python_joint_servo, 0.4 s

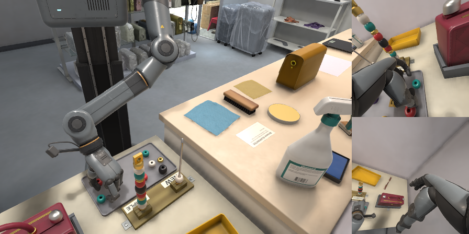R joints 77 64 -36 101 -109 98 -134, 549 -130 551, 0 0 -100, 100 0 0, 96, tips 17 -13 122, 29 106 123, 6 107 125, -18 107 121. L joints 42 14 -77 69 9 -80 129, 573 8 28, 12 -13 -98, -67 -74 2, 19, tips 17 -22 108, 26 -71 109, 6 -44 74, -13 -41 67. Torso joints 792. Base. Camera 977 97 606, -76 22 -61, 24 97 4
right.servo_j([1.349, 1.116, -0.623, 1.757, -1.903, 1.715, -2.334])
right.gripper.move(0.096)
right.move_thumb(0.017, -0.013, 0.122)
right.move_index(0.029, 0.106, 0.123)
right.move_middle(0.006, 0.107, 0.125)
right.move_ring(-0.018, 0.107, 0.121)
left.servo_j([0.725, 0.240, -1.348, 1.205, 0.162, -1.400, 2.256])
left.gripper.move(0.019)
left.move_thumb(0.017, -0.022, 0.108)
left.move_index(0.026, -0.071, 0.109)
left.move_middle(0.006, -0.044, 0.074)
left.move_ring(-0.013, -0.041, 0.067)
torso.move(0.792)
base.move(0.000, 0.000, 0.000)

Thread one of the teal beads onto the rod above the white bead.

left.servo_j([0.730, 0.188, -1.367, 1.097, 0.160, -1.336, 2.260])
left.gripper.move(0.016)
left.move_thumb(0.017, -0.023, 0.108)
left.move_index(0.026, -0.069, 0.110)
left.move_middle(0.006, -0.044, 0.075)
left.move_ring(-0.013, -0.040, 0.067)
